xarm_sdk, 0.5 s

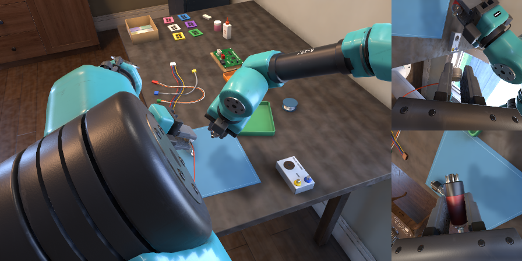R 791 20 117, 46 7 -89, -72 -55 -41, 27. L 693 150 224, 6 -79 -61, 4 -61 79, 17. Camera 222 302 708, 68 -26 -69, -39 -92 -4
right.set_servo_cartesian([791.1, 19.8, 117.1, -154.9, -11.6, -57.8])
right.set_gripper_position(245)
left.set_servo_cartesian([692.6, 149.6, 224.0, 127.6, -0.5, 4.3])
left.set_gripper_position(154)

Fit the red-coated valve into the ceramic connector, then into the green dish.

right.set_servo_cartesian([755.6, 47.8, 161.8, -148.3, 9.2, -81.2])
right.set_gripper_position(4)
left.set_servo_cartesian([730.7, 114.1, 205.1, 127.7, -2.5, 4.9])
left.set_gripper_position(3)
